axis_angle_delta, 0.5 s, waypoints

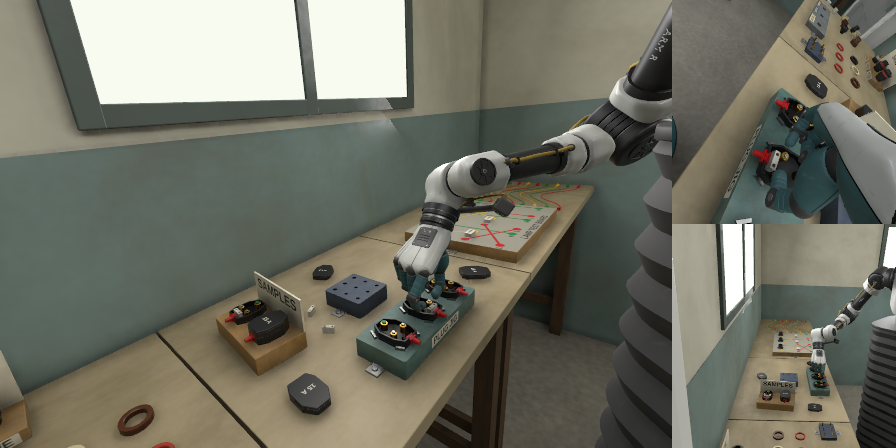R 308 -302 53, 0 0 -100, 73 69 0, 18, tips 17 24 107, 17 69 108, 6 44 64, -10 43 57, -22 41 52. Base. Camera 451 198 375, 1 -95 -30, -100 2 -9

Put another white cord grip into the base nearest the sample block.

position: 9.5 -1.2 0.1; rotation: 0.00 0.01 -1.00 30.0; gripper: 2.0; thumb: 0.0 -0.2 0.0; index: -0.1 0.2 0.0; middle: 0.0 -0.1 1.0; ring: 0.0 -0.2 0.8; little: 0.1 -0.4 0.6
base: 0.0 0.0 0.0
